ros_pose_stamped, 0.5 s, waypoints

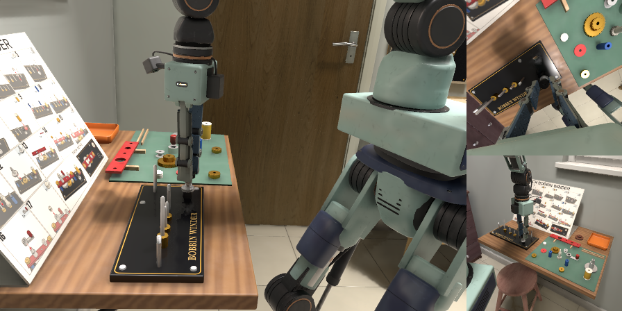R 443 -97 872, 0 0 -100, -65 -76 0, 27. Base. Camera 689 492 1137, -46 -81 -35, -88 47 7
pose: {position: {x: 0.4429, y: -0.0974, z: 0.8722}, orientation: {x: -0.937, y: 0.349, z: -0.001, w: 0.001}}
gripper: {position: 0.0268}
base: {forward: 0.0000, left: 0.0000, turn_left: 0.000}

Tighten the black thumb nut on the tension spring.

pose: {position: {x: 0.4426, y: -0.0978, z: 0.8721}, orientation: {x: -0.630, y: 0.777, z: 0.000, w: -0.001}}
gripper: {position: 0.0195}
base: {forward: 0.0000, left: 0.0002, turn_left: 0.000}
